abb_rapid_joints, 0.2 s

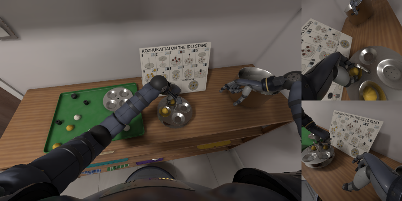R joints 6 55 10 87 95 -81 -20, 464 -419 153, -19 46 -87, 93 38 0, 52, tips 15 1 125, 15 92 126, 6 44 74, -10 40 66, -21 39 60. L joints 37 -5 -50 83 26 -73 2, 508 -150 81, 0 0 -100, -60 80 0, 14, tips 15 -26 124, 15 -65 125, 7 -44 65, -10 -42 57, -22 -41 52. Torso joints 801. Base. Head -3 55. Camera 122 -5 641, 57 -3 -82, -6 -100 0
T_ROB_R: MoveAbsJ [6.0,55.2,10.4,86.8,94.8,-81.1,-19.5], vmax, fine, tool0;
T_ROB_R: g_MoveTo 51.8;
T_ROB_R: Set_thumb [15.2,1.0,124.6];
T_ROB_R: Set_index [14.9,92.1,125.6];
T_ROB_R: Set_middle [6.2,43.5,74.4];
T_ROB_R: Set_ring [-9.6,40.1,66.1];
T_ROB_R: Set_little [-21.4,39.0,60.0];
T_ROB_L: MoveAbsJ [37.4,-4.9,-50.5,82.8,25.6,-72.8,1.7], vmax, fine, tool0;
T_ROB_L: g_MoveTo 13.8;
T_ROB_L: Set_thumb [14.9,-25.9,124.0];
T_ROB_L: Set_index [15.2,-65.1,125.1];
T_ROB_L: Set_middle [6.7,-44.3,64.6];
T_ROB_L: Set_ring [-9.9,-41.7,57.4];
T_ROB_L: Set_little [-21.5,-41.1,52.4];
Set_torso [800.6];
Set_base [0.0,0.0,0.0];
Set_head [-3.4,55.0];

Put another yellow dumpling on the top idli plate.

T_ROB_R: g_MoveTo 52.0;
T_ROB_R: Set_thumb [15.1,0.8,124.6];
T_ROB_R: Set_middle [6.2,43.8,74.8];
T_ROB_R: Set_little [-21.1,39.3,60.3];
T_ROB_L: MoveAbsJ [38.4,-4.4,-51.4,83.0,26.3,-72.8,2.7], vmax, fine, tool0;
T_ROB_L: g_MoveTo 10.8;
T_ROB_L: Set_thumb [14.9,-26.9,124.0];
T_ROB_L: Set_index [15.2,-64.1,125.1];
T_ROB_L: Set_middle [6.7,-44.4,64.7];
T_ROB_L: Set_ring [-10.3,-41.5,57.9];
T_ROB_L: Set_little [-20.9,-40.7,52.8];
